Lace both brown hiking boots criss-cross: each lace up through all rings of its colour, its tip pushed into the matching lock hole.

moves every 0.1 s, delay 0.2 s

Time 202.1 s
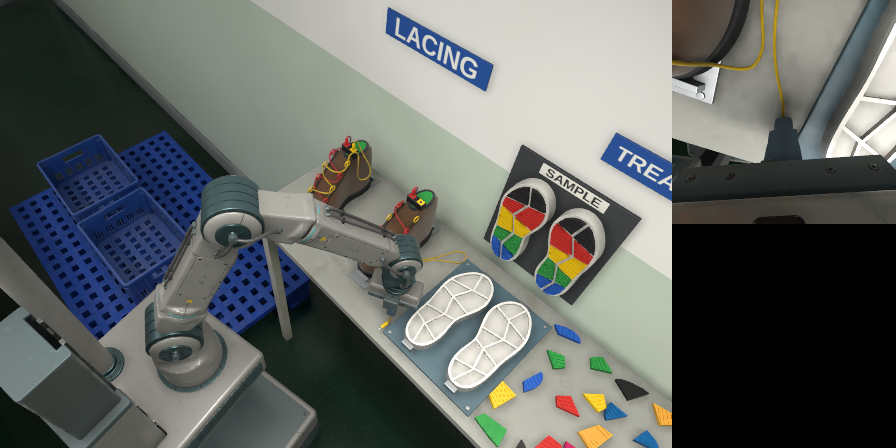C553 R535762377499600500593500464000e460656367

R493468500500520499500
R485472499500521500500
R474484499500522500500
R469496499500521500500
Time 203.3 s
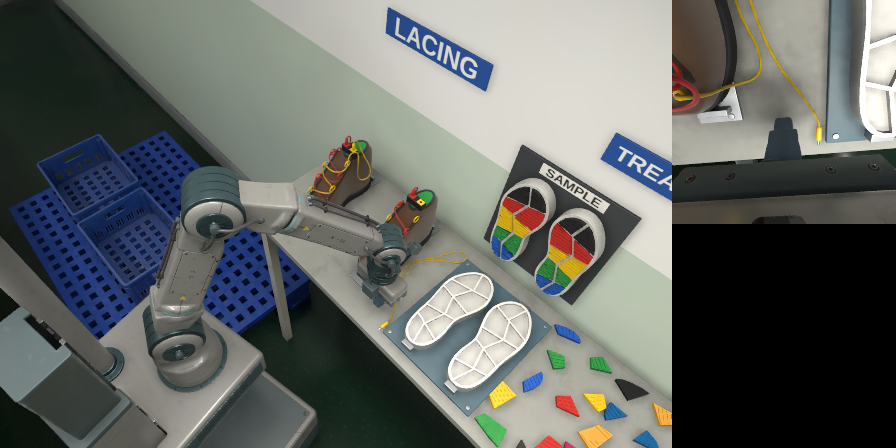C553 R529761382500600499566500425000e455654370

R500499500
hold
hold
R499498499
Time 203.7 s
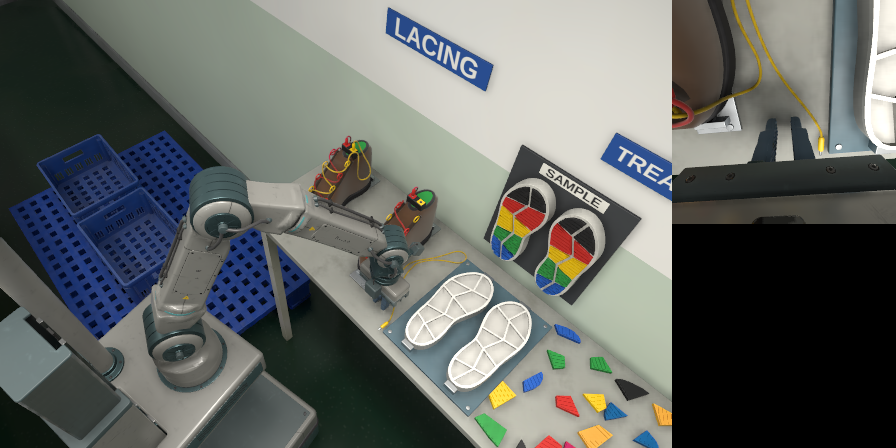C553 R529762383500600499566500425016e456654370

R495490496
R491481492
R489477490
R490479491
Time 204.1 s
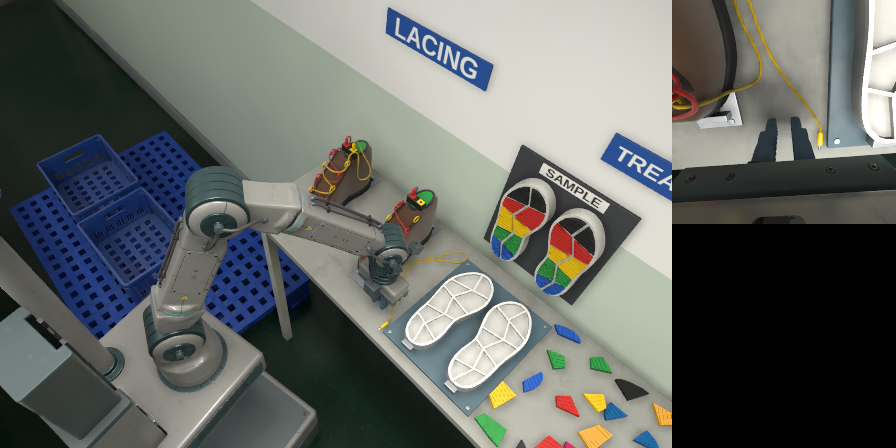C553 R527758381500600499566500425016e452652369

R494487495
hold
hold
hold
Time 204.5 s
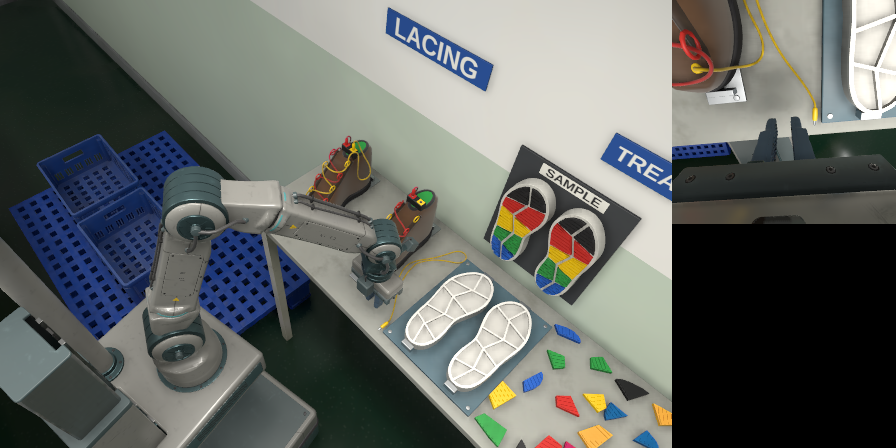C553 R524752379500600500566500425016e447650367

R510500497500494500500
R521500495500489500500
R526500494500487500500
R523500495500488500500
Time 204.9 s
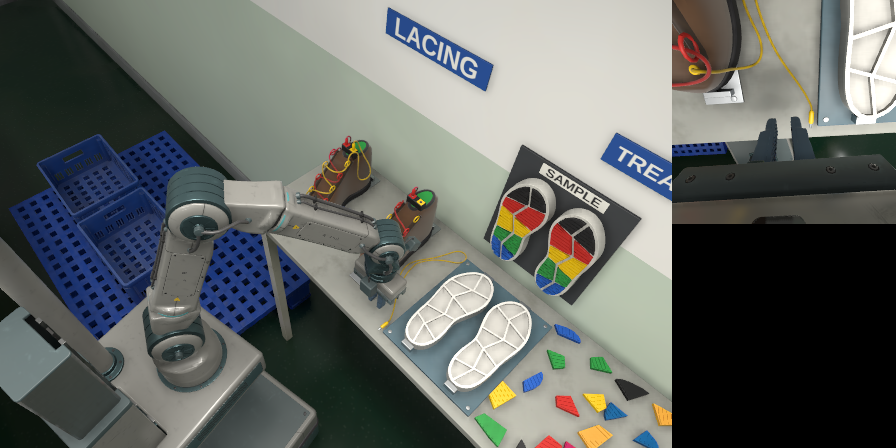C553 R529752378500600499572500430016e451652367

R514500497500493500500
hold
hold
hold
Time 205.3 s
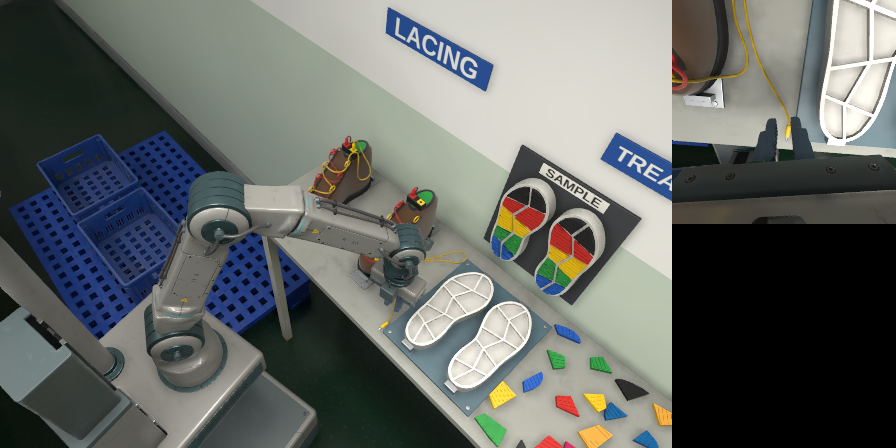C553 R535752376499600499579500439016e456654367

R499507500500483500500
R498513501500469500500
R498517500500475500500
R499517500500489499500
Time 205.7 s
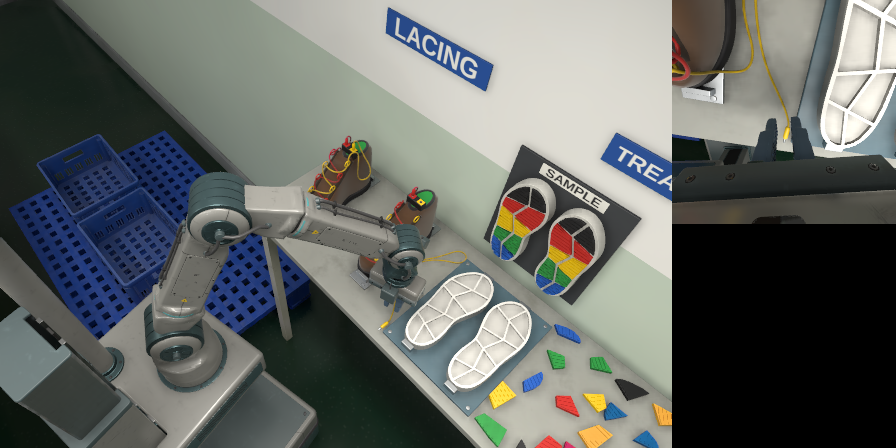C553 R535755376500600499591500458016e457654367

R500517500
R500516500
R500510500
R500503500500500500484
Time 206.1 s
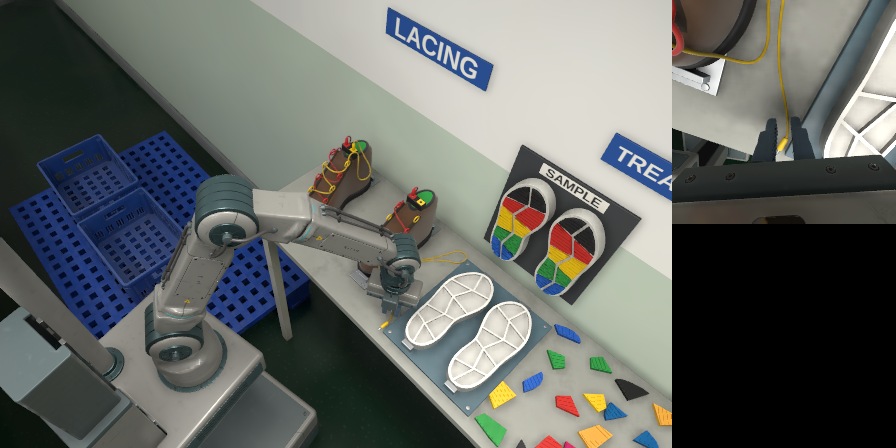C553 R534762377500600499594499467016e459655367

hold
hold
hold
hold
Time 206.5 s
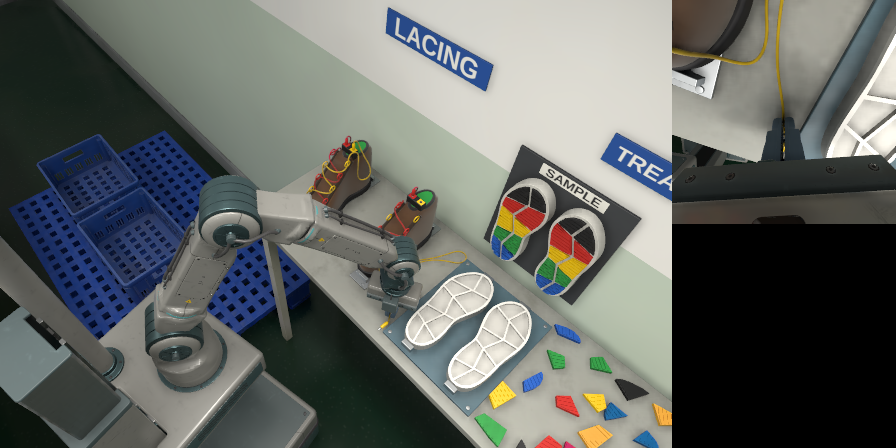C553 R534763377500600499594499467002e460656367

hold
hold
R499487500501509500500
R498475500501517500500
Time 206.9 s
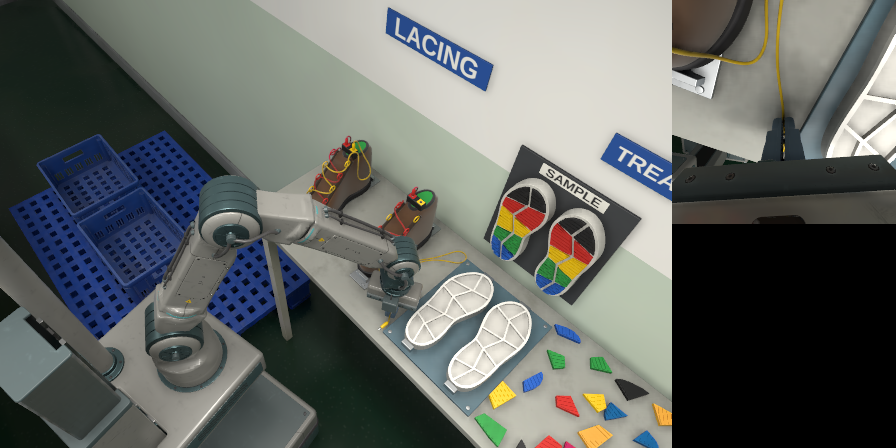C553 R534763377500600499594499467002e460656367

R493470500500521500500
R487475500500522501500
R476484501500523501500
R471495501500522500500
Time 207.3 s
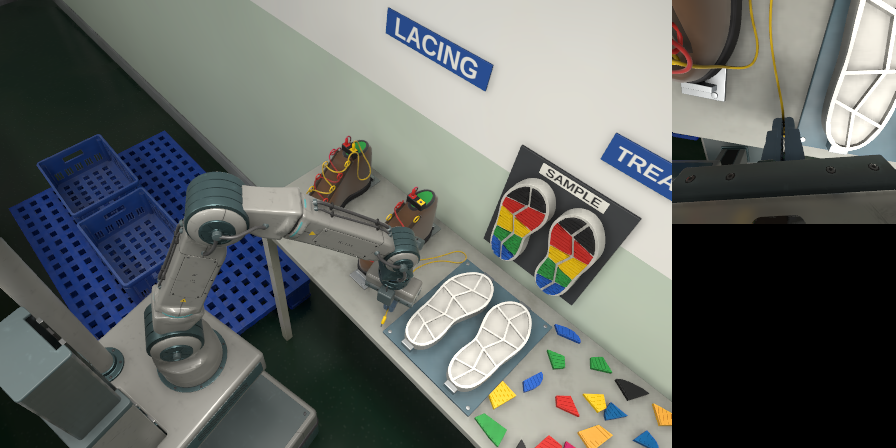C553 R532752377500600500581500442002e453652367

R480507504500515500500
R495514507500507500500
R506519509
R509519509
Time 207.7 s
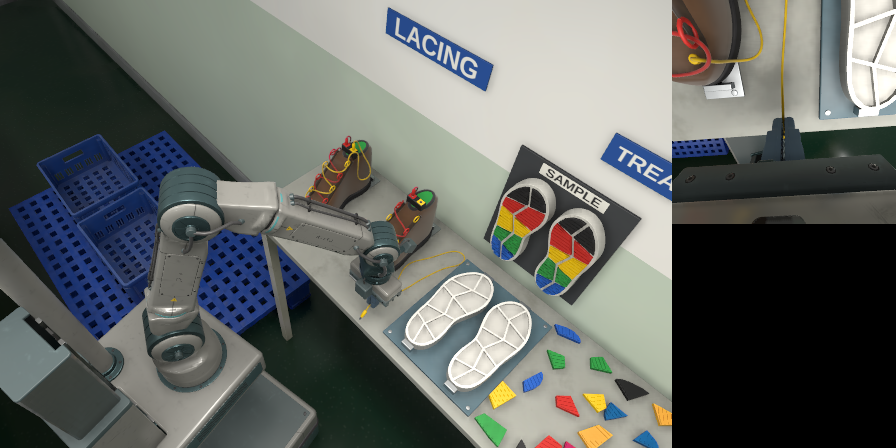C553 R524753378500600500566500425002e447650366

R510518509
R509516508
R506510505
R502504502500500500514
